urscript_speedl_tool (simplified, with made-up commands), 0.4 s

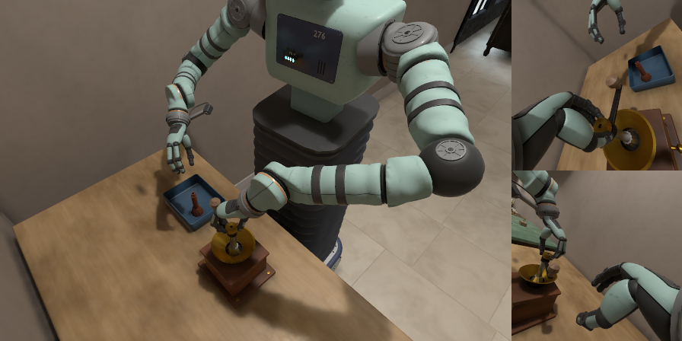R -196 592 598, 24 85 -47, -30 -40 -87, 46, tips 13 10 105, 20 69 106, 5 68 106. L -64 623 419, 0 100 -1, 99 0 -13, 19, tips 16 -24 104, 20 -57 105, 4 -55 104. Base. Camera 1653, -1 72 70, 100 1 0

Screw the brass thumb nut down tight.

right: speedl(in_tool([0.000, 0.000, 0.000, 0.00, 0.00, 0.00]), a=5)
right: rq_move(109)
right: set_thumb([0.000, 0.000, 0.000])
right: set_index([0.000, 0.000, 0.000])
right: set_middle([0.000, 0.000, 0.000])
left: speedl(in_tool([0.002, -0.002, -0.001, 0.00, 0.01, 1.12]), a=5)
left: rq_move(247)
left: set_thumb([-0.001, -0.023, -0.016])
left: set_index([-0.002, 0.014, -0.006])
left: set_middle([0.000, 0.011, -0.004])
set_base([0.000, 0.000, 0.000])
